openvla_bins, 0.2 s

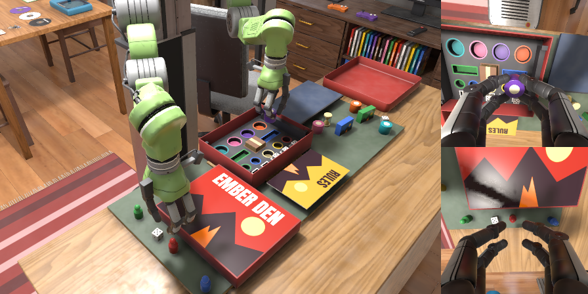R -104 148 795, 0 78 63, 70 45 -56, 26, tips 18 -21 146, 18 21 147, -18 21 147, -18 -21 147. L 149 -107 1123, 1 78 63, 66 -47 58, 13, tips 19 14 146, 18 -15 146, -18 -15 145, -18 15 146. Base. Camera 1546, 0 -78 -63

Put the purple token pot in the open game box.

128 128 128 128 128 128 53 128 128 128 128 128 128 128 128 128 128 128 128 96 138 142 127 135 134 0 128 130 129 128 125 129 128 125 130 128 131 129 128 128 128
